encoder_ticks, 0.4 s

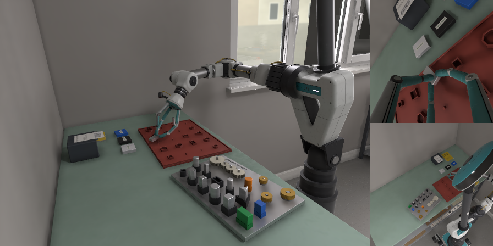R joints 117 86 -107 112 -90 44 1, 626 -310 884, 63 31 -71, -64 -31 -70, 11, tips 0 0 197, 16 8 199, -17 8 199. Torso joints 207. Base. Camera 806 703 1301, -28 -90 -34, -95 31 -5
3380,3022,833,3327,1020,2552,2061,11,0,0,197,16,8,199,-17,8,199,207,0,0,2048

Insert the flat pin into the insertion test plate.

3400,3018,866,3324,1042,2600,2061,0,0,3,196,0,3,194,-2,3,194,207,0,0,2048
